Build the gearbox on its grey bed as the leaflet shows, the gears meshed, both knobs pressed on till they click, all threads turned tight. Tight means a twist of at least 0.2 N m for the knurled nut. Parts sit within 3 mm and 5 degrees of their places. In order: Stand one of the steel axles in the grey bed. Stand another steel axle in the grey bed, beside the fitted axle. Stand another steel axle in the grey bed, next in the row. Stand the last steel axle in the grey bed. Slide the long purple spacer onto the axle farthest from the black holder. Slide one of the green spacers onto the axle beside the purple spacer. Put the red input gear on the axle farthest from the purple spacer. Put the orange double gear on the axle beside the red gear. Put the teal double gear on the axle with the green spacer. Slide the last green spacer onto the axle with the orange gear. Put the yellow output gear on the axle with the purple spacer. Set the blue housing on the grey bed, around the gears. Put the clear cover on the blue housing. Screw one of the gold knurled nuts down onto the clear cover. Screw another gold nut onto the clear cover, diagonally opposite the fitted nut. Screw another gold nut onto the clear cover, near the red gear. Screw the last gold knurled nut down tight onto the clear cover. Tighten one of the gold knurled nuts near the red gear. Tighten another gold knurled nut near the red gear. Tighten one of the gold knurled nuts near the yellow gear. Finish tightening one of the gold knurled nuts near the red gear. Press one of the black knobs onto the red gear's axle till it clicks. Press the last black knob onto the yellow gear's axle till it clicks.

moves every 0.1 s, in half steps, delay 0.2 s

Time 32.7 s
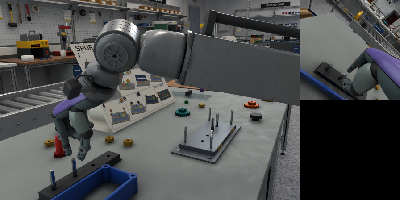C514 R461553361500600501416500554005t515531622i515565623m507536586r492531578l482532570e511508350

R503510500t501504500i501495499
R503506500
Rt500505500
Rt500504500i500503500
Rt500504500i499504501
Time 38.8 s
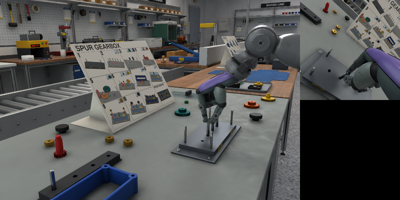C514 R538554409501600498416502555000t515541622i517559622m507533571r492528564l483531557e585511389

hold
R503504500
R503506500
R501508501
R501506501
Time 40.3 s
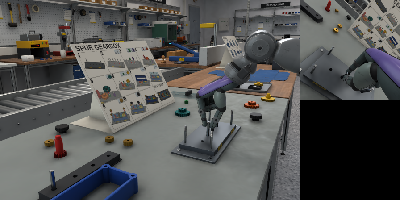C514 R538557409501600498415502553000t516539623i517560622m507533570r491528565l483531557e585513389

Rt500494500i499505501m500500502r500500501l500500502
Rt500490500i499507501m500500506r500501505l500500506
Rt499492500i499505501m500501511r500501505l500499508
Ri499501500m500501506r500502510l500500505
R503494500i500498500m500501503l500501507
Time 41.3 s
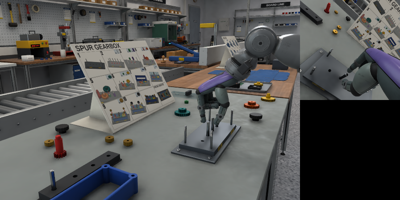C514 R538553409501600498415502553005t515530622i515565623m507534581r491531577l482532568e585510389

R419472446501496501500
R412478439500496503500
R413484438499496501500
R413490438499496501500
R412492439501494501500
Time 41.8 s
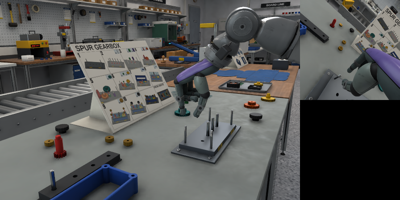C514 R520544397501600499414502551006t515530622i515565623m507536586r492531578l482532570e568502380

R410494438
R413496438500496503500
R413498438500494503500
R412500439
R412502439500496503500
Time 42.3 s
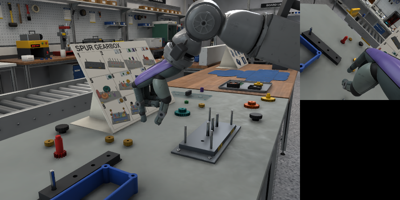C514 R496543380501600499412501547006t515530622i515565623m507536586r492531578l482532570e545500367

R410506438500494503500
R410510438
R413514440499496501500
R420518444501496501500
R429524450
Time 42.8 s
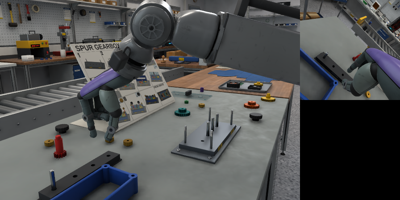C514 R471545363501600500410501543006t515530622i515565623m507536586r492531578l482532570e522500354

R449528463500498503500
R471526481
R490516493
hold
hold
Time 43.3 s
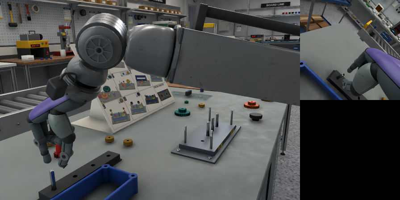C514 R454551351500600501409500541006t515530622i515565623m507536586r492531578l482532570e506506344

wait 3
R503496500
hold
hold
R501498501
R501508501
R503518500
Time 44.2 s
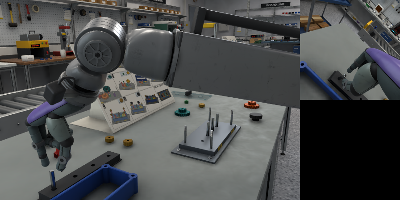C514 R454552351500600500409500541006t515530622i515565623m507536586r492531578l482532570e506507344

R503520500
R503516500t500502500i500498500
R503512500t500505500i501495499
R503506500t500505500
Rt500505500
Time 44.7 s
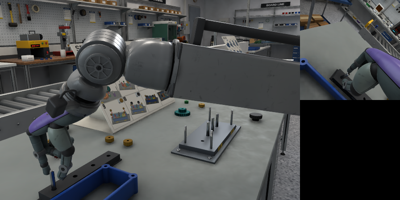C514 R454557351500600500409500541004t515531622i515564622m507536586r492531578l482532570e506510344

R501498501t500504500i500503501
Rt500504500i499504501
Rt500504500
Rt500505500i500498500
Rt500505500i501496500
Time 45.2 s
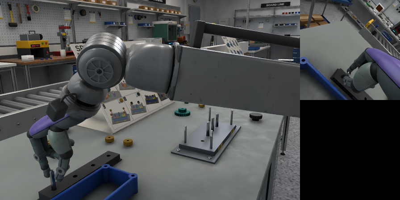C514 R454557351500600500409500541000t515538622i516564622m507536587r492531578l482532570e506511344

Rt500505499i501495499
Ri501495499
Rt500502499i499500500
Rt500507497i500496499m500499499r500500498
R503494500t501512495i501491498m500498496r500499496l501499497
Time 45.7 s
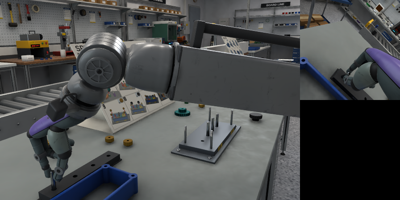C514 R454557351500600500409500541000t516539623i516560622m507537587r492531578l482532570e506511344

R503478500t501514494i502488497
R504458501m500498496r500499496l502499496
R517438511m500498496r500499496l502500496
R536424523499502499500t500511496i501494498m500498496r500499496l502500496
R556428536t499507497i500497499m500498496r500499496l501499496
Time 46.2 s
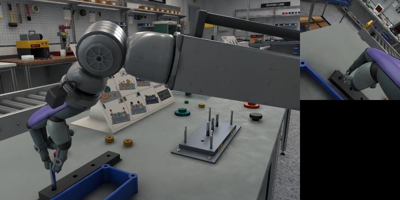C514 R455552351500600500409500541000t516540622i516558622m506536585r492530574l483531566e506508344

R574442547500504500500t500508498i501496499m500498496r500499496l500499497
R585458553500504500500t500508497i501493498m500498496r500499496l500500498
R588468555500504500500t500510497i501492498m500498496r500499496l500500498
R589476557501506499500t501511496i501490498m501499496r500499496l500500498
R592482557501506499500t501512495i502490497m501499496r500500496l500500498
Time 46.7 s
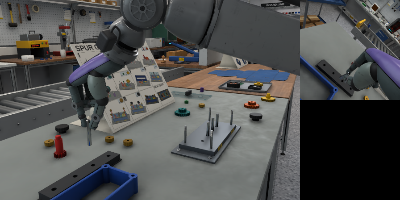C514 R472537362500600500410500544000t515541622i516559622m506535582r492529569l483531561e521494352

R592488559500506500500t501513495i502488497m501499496l501500498
R591492558499506499500i502489497m500499496r500500497
R591498558500506497500m500499496r500500497
R592500559m500499496
R592506557501504499500t501514494m500499496
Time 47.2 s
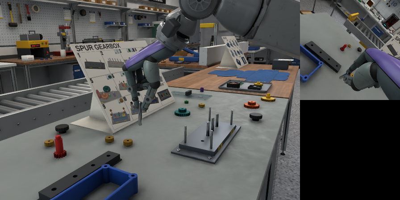C514 R496533378500600499413500549000t515541622i517558622m507535579r492528565l483531557e544492364

R591512558500506500500
R591520558500506500500m500499496
R588528555501504499500t502513495m500499496
R578540549500504497500
R565548542t503513495m501499497
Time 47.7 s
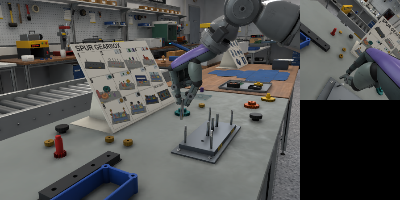C514 R520537393499600500415499552000t515541622i517558622m506534574r493528565l483531557e567495376

R542546526501502499500
R522538512
R509522505t502512495i500492498m500499498
Rt502508497i500496499m500500499
Rt502507497i500497499m500500502r499501500l500500503
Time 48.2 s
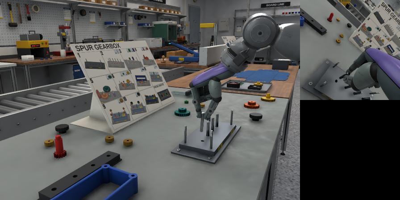C514 R532548400500600500416500554000t515541622i517558622m507533571r493528565l483531557e580506382

Rm500500503r499501501l500500504
Rm500500504r499501502
R503502500499500499500t501505499i501494499l501501504
R503506500496500499500
R501506501494500497500
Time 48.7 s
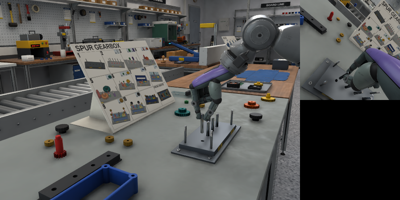C514 R532549401500600500416500554000t516541622i516560622m507533573r492529567l483531559e580507382

R501506501494500497500
R503508503494500497500t500508497i500496499m500500503r500500499
R504508501
R503508500499500499500
R501508499
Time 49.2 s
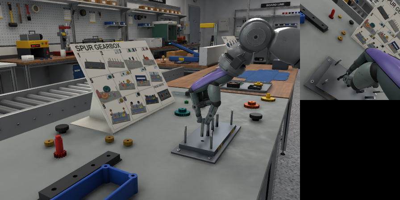C514 R532551401503600495416505554000t516540623i516559622m507533574r492530569l483531561e579507384

R501508501
R501506501
R501504501
R503502500
R503502500
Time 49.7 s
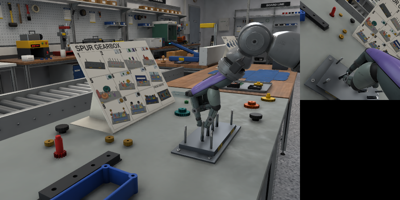C514 R532554401503600495416506554000t516541623i516559622m507533575r492530569l483531561e579509384

hold
R500500500
R501502501
R503506500
R503508500
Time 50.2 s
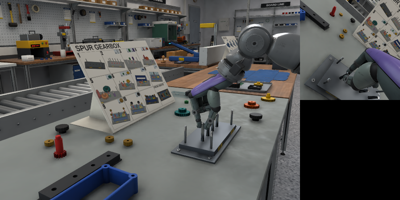C514 R532555401503600495416506554000t516541623i516559622m507533575r492530569l483531561e579510384

R501508501
R501506501
hold
hold
Rt499507497r500500499
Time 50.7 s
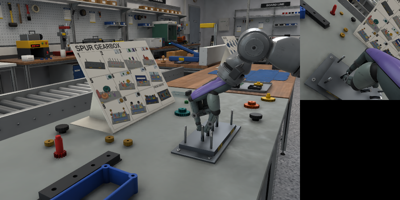C514 R532557401503600495416506554000t516541623i516559622m507533575r492530569l483531561e579512384

hold
Rt499505498i500497499m500500501
R503498500500498500500t500502500i500499500r500500499l500500501
R503498500500496500500t501500500i500501500m500500501r500500499l500500499
Rt501500500m500500501r500500499l500500499
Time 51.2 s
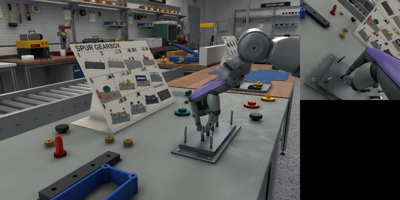C514 R532557401503600495416506554000t515540622i516559622m507533574r492530569l483531561e579512384

Rt501499499i500501500m500500501r499500500l501500500
Rt500499500i500501500m500500501r499500500l500500501
Rt500497500i500503501m500500501r500500501
Rt499492500i499506501m500501503r500500503l500500502
Rt499492500m499502507r500501503l500500502
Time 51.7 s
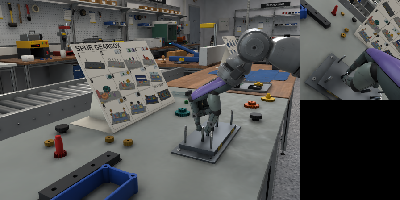C514 R532557401504600495415506552000t516538623i516561622m507533575r492530569l483531561e579512384

Rt499494499i499503500m499502508r500501503l500500505
Ri500499500m499502507r500501506l500501507
Ri500499500m500501503l500501507
R501486501m500501503
R501462501
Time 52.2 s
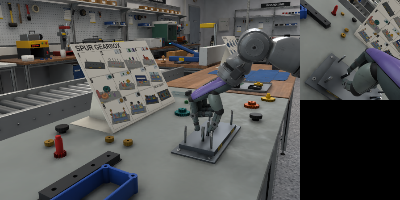C514 R532557401504600495415506552005t515530622i515566623m506535584r492531575l482531567e579512384

R503448500m500501502l500501502
R501448499
R500462500
R501480501
hold
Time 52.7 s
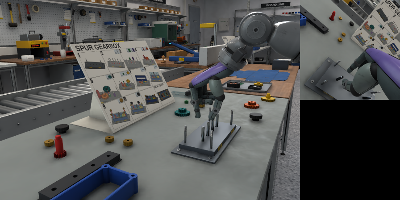C514 R532547400503600495415505552006t515530622i515565623m506536586r492531578l482532570e579505384

hold
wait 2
B501497500
B506488500
B514476500
B521464500
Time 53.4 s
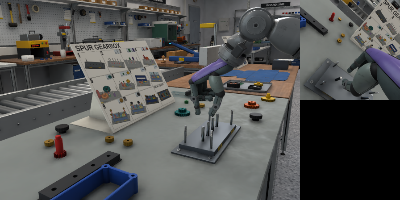C514 R532546401504600495415506552006t515530622i515565623m506536586r492531578l482532570e579503385

B525455500
B528450500
B528451500
B526454500
B521462500
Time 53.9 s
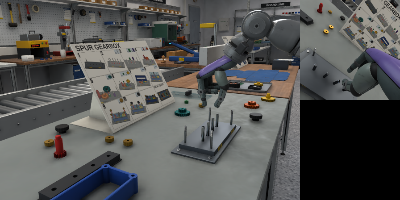C514 R542545422503600495415506552006t515530622i515565623m506536586r492531578l482532570e588503406

B515474500
B507487500
hold
hold
hold
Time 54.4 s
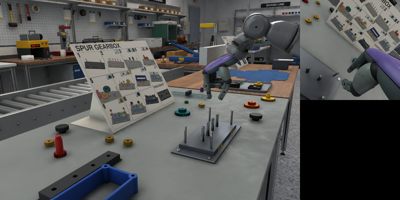C514 R549546440503600495415506552006t515530622i515565623m506536586r492531578l482532570e596503423

hold
hold
hold
R505482521t500497500i500503500
R509470546t500495500i500505500
R512470577
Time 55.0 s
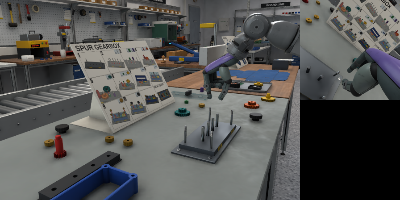C514 R549546440504600495415506552006t515530622i515565623m506536586r492531578l482532570e596503423

R516478597501500501500
R517486607
R519490611
R519494611501502501500
R518496610
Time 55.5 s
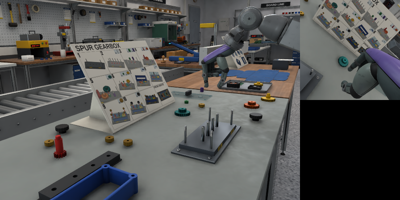C514 R552540460503600495415505552013t515525622i515570623m506537586r492531578l482532570e597497441

R517500607504502501500
R518502610
R519504608
R519504611
R519506608503500503500
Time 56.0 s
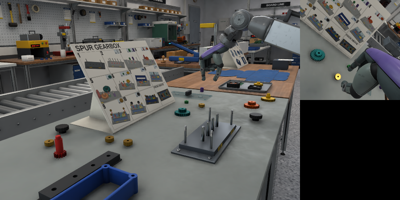C514 R556539490502600496415504553013t515525622i515570623m506537586r492531578l482532570e599497465

R519508606
R517510607504502501500
R517514607
R519516608
R519516606
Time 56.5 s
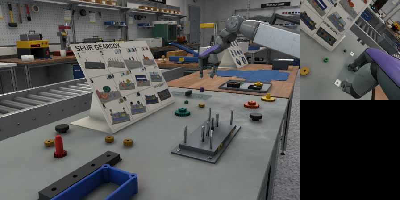C514 R561542519501600498415502553013t515525622i515570623m506537586r492531578l482532570e602498491

R517522607503502503500
R517528601
R516534594
R514538584503500500500
R510538556
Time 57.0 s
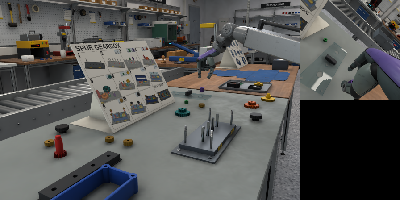C514 R565548548500600498416501554013t515525622i515570623m506537586r492531578l482532570e604503517

R508536529
R505520510
R503506500501500501500
R501498499
hold
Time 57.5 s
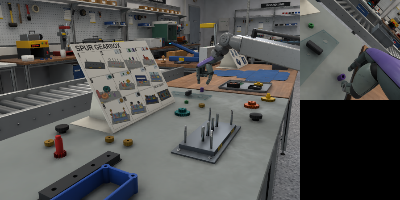C514 R567558562501600499416501554013t515525622i515570623m506537586r492531578l482532570e606511529

R500500500
R499512501
R497526503
R499530501
R500526497t500502500i500495499
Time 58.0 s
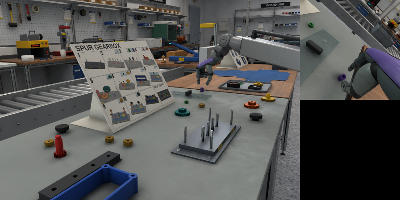C514 R567559562500600500416500554013t515525622i515570623m506537586r492531578l482532570e606513529

R501518499t500505500i501492499
R503508500i500494499
R503502500t500504500i500499500
R501498499t500504500
hold
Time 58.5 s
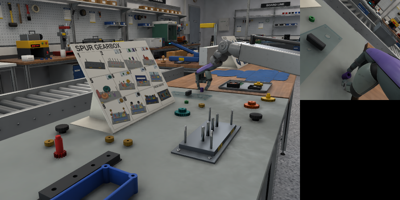C514 R566565562500600500416500554006t515529622i516564622m506537586r492531578l482532570e605518530

Rt500504500i500499500
Rt500504500
Rt500504500
Rt500499500
Rt500503499i500496500l501500500
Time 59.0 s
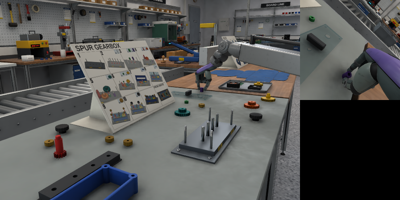C514 R566565562500600500416500554002t515534622i515564623m506537586r492531578l482532570e605518529

Rt500507497i501491498m500498496r500499497l501499497
Rt501512496i502488498r500499496l501499496
R501494499m500498496r500499496l502499496
R500472489t502512496m500498496r500499496l502499496
R499450472t502513496i501489498m500498496r500499496l502500496
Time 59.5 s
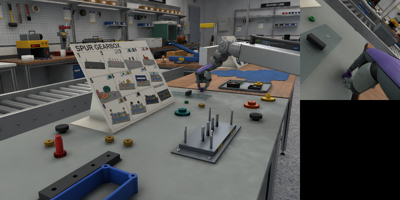C514 R566565562500600500416500554000t515535621i516562622m506535584r492530576l482531568e605518529

R495444441m501499496r500499496l501499496
R490448414m501499496r500499496l501499496
R487456397t503513495m500499496r500499496l500499497
R487464391m500499496r500499496
R487472389m500499496r500499496l500501498
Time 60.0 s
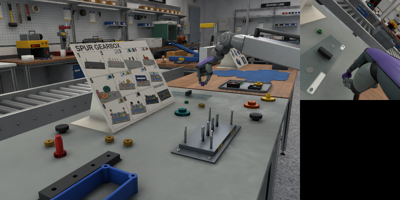C514 R565555551500600500416500554000t515535622i516561622m507533578r492529571l484530561e604509519

R487474389
R488476390m500500497r500500497l500501499
R488480390
R488484387
R487486389m500501498r499501498l500500499
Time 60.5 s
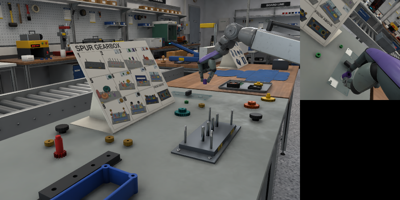C514 R561547521500600500416500554000t515535622i516561622m507532573r492528566l483531558e603504491

R485486387
R487488389
R488490387r500500498
R487492389
R487492389
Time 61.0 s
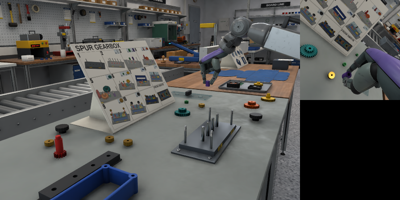C514 R557544491500600501416500554000t515535622i516561622m507533570r492529565l483531556e601502464

R487494389
R487498389
R488500387
R488502387
R487504389
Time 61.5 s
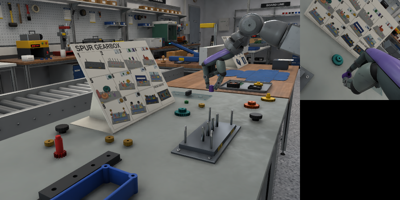C514 R553543461500600501416500554000t515535622i516561622m507533570r492528564l483531556e599501438

R487510394
R489516404
R494522428
R496522455
R499514480
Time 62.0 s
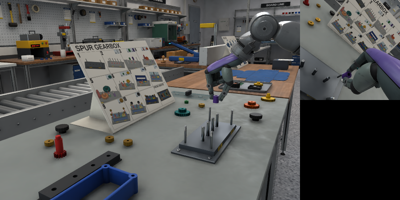C514 R549545432500600501416500554000t515535622i516561622m507533570r492528564l483531556e597504414

hold
R501500501
hold
hold
hold
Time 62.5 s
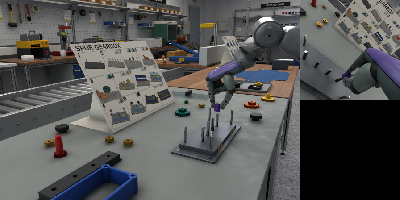C514 R548549426500600500416500554000t515535622i516561622m507533570r492528564l483531556e597507410

hold
hold
R501500501
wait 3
R503500500
R504502498
R504506498
R503506500
